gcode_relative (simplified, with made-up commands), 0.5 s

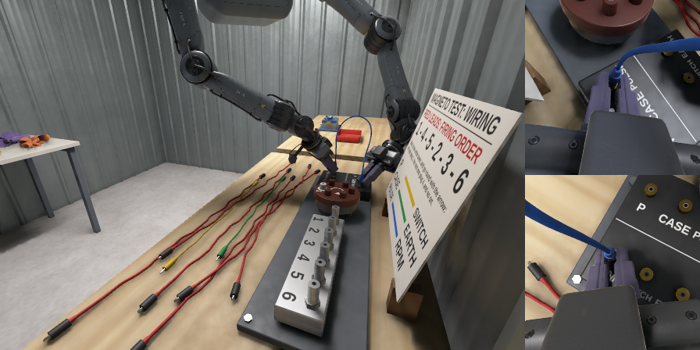R 317 190 74, 8 63 -77, 99 -13 0, 11. L 447 215 71, 6 -78 -62, -100 -7 -1, 11. Base. Camera 982 -361 396, -85 36 -39, 39 92 -2

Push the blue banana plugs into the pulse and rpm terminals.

T1 G91 G1 X-1.2 Y-1.8 Z-6.0 A-0.7 B0.2 C-0.1 S0.0
T2 G91 G1 X-1.5 Y0.7 Z-5.3 A0.4 B0.0 C0.0 S0.2
